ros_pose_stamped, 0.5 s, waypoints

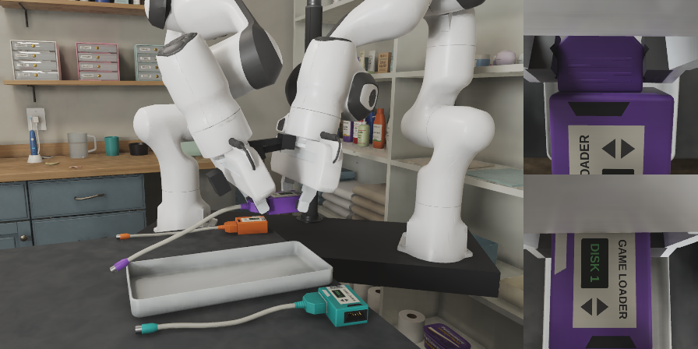R 534 -8 140, -25 37 -90, 83 55 -1, 35. L 489 50 135, 14 -20 -97, -83 -56 0, 50. Camera 1213 163 322, -96 -23 -19, -23 97 0
right_pose: {position: {x: 0.5340, y: -0.0084, z: 0.1402}, orientation: {x: -0.462, y: -0.858, z: -0.105, w: 0.200}}
right_gripper: {position: 0.0353}
left_pose: {position: {x: 0.4894, y: 0.0500, z: 0.1352}, orientation: {x: 0.876, y: -0.466, z: 0.110, w: 0.058}}
left_gripper: {position: 0.0499}

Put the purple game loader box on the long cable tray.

right_pose: {position: {x: 0.5398, y: -0.0174, z: 0.1407}, orientation: {x: -0.458, y: -0.859, z: -0.105, w: 0.205}}
right_gripper: {position: 0.0256}
left_pose: {position: {x: 0.4918, y: 0.0462, z: 0.1359}, orientation: {x: 0.875, y: -0.467, z: 0.112, w: 0.058}}
left_gripper: {position: 0.0399}
